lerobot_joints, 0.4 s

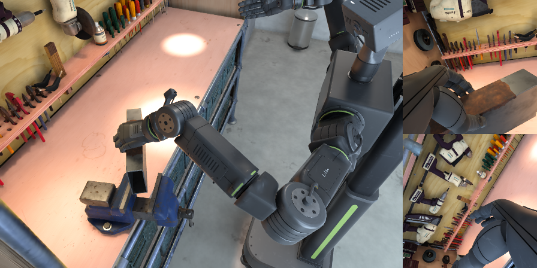R joints 140 47 -83 132 -108 64 8, 396 -11 1412, 45 89 5, 82 -39 -42, 81, tips 13 -10 103, 18 89 104, 3 90 105, -11 90 102, -24 88 86. L joints 139 76 -121 98 -98 60 -118, 566 414 1198, 30 -33 -89, -85 -51 -10, 34, tips 13 -15 105, 18 -62 105, 3 -61 105, -11 -61 102, -23 -61 92. Torso joints 737. Camera 216 812 1758, 25 -63 -73, -92 -39 2
{"right_j1.pos": 139.9, "right_j2.pos": 47.4, "right_j3.pos": -83.2, "right_j4.pos": 132.2, "right_j5.pos": -108.0, "right_j6.pos": 64.1, "right_j7.pos": 7.5, "right_grip.pos": 100, "right_thumb_x.pos": 12.5, "right_thumb_y.pos": -10.3, "right_thumb_z.pos": 103.3, "right_index_x.pos": 17.8, "right_index_y.pos": 89.0, "right_index_z.pos": 104.3, "right_middle_x.pos": 3.3, "right_middle_y.pos": 89.6, "right_middle_z.pos": 105.3, "right_ring_x.pos": -10.6, "right_ring_y.pos": 89.9, "right_ring_z.pos": 102.2, "right_little_x.pos": -23.7, "right_little_y.pos": 87.8, "right_little_z.pos": 85.8, "left_j1.pos": 138.6, "left_j2.pos": 75.6, "left_j3.pos": -121.0, "left_j4.pos": 97.6, "left_j5.pos": -97.8, "left_j6.pos": 59.6, "left_j7.pos": -117.5, "left_grip.pos": 42, "left_thumb_x.pos": 13.0, "left_thumb_y.pos": -15.1, "left_thumb_z.pos": 104.8, "left_index_x.pos": 18.4, "left_index_y.pos": -61.5, "left_index_z.pos": 105.4, "left_middle_x.pos": 3.0, "left_middle_y.pos": -61.2, "left_middle_z.pos": 105.3, "left_ring_x.pos": -10.7, "left_ring_y.pos": -61.0, "left_ring_z.pos": 102.2, "left_little_x.pos": -23.2, "left_little_y.pos": -60.8, "left_little_z.pos": 91.9, "t1.pos": 737.1}

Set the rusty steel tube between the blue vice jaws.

{"right_j1.pos": 140.0, "right_j2.pos": 47.8, "right_j3.pos": -83.1, "right_j4.pos": 132.3, "right_j5.pos": -107.8, "right_j6.pos": 64.2, "right_j7.pos": 7.4, "right_grip.pos": 100, "right_thumb_x.pos": 12.5, "right_thumb_y.pos": -10.3, "right_thumb_z.pos": 103.3, "right_index_x.pos": 17.8, "right_index_y.pos": 89.0, "right_index_z.pos": 104.3, "right_middle_x.pos": 3.3, "right_middle_y.pos": 89.6, "right_middle_z.pos": 105.3, "right_ring_x.pos": -10.6, "right_ring_y.pos": 89.9, "right_ring_z.pos": 102.2, "right_little_x.pos": -23.7, "right_little_y.pos": 87.8, "right_little_z.pos": 85.8, "left_j1.pos": 141.7, "left_j2.pos": 83.8, "left_j3.pos": -119.5, "left_j4.pos": 87.9, "left_j5.pos": -80.1, "left_j6.pos": 62.9, "left_j7.pos": -152.0, "left_grip.pos": 23, "left_thumb_x.pos": 17.9, "left_thumb_y.pos": -59.8, "left_thumb_z.pos": 83.0, "left_index_x.pos": 16.8, "left_index_y.pos": -36.5, "left_index_z.pos": 97.2, "left_middle_x.pos": 3.7, "left_middle_y.pos": -48.1, "left_middle_z.pos": 101.0, "left_ring_x.pos": -10.3, "left_ring_y.pos": -54.9, "left_ring_z.pos": 100.6, "left_little_x.pos": -22.8, "left_little_y.pos": -58.7, "left_little_z.pos": 91.7, "t1.pos": 736.8}
